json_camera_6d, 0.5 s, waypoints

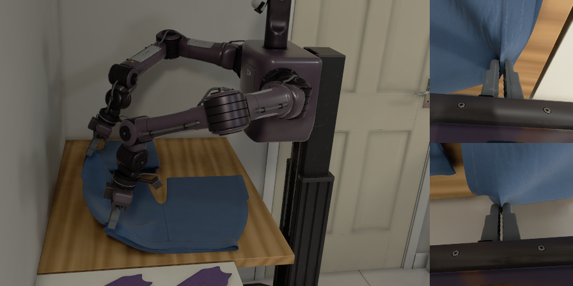R -420 29 1688, -51 83 24, 19 37 -91, 3. L -283 221 1386, -32 90 31, 19 38 -91, 6. Base. Camera 813, 6 -93 -37
{"right": {"position": [-0.420, 0.029, 1.688], "rotation": [0.841, 0.413, 0.350, 0.194, 0.375, -0.907], "gripper": 0.003}, "left": {"position": [-0.283, 0.221, 1.386], "rotation": [0.927, 0.233, 0.293, 0.191, 0.378, -0.906], "gripper": 0.006}, "base": [0.000, 0.000, 0.000]}

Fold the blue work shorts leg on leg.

{"right": {"position": [-0.371, -0.013, 1.683], "rotation": [0.802, 0.472, 0.366, 0.195, 0.371, -0.908], "gripper": 0.003}, "left": {"position": [-0.265, 0.197, 1.380], "rotation": [0.877, 0.351, 0.327, 0.190, 0.372, -0.908], "gripper": 0.007}, "base": [0.000, 0.000, 0.000]}
